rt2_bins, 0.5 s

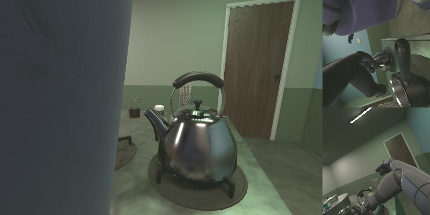R 452 -34 355, -36 91 -21, 82 41 39, 83, tips 17 -11 104, 26 92 107, 7 92 107. L 132 494 175, 78 32 -54, -42 90 -8, 44, tips 17 -10 105, 26 -70 106, 7 -70 106. Camera 214 81 247, 49 85 -22, 87 -50 0

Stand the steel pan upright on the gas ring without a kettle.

0 128 128 128 128 128 128 0 128 128 128 128 128 128 128 128 128 89 90 163 127 127 128 119 128 128 128 128 128 128 128 128 128
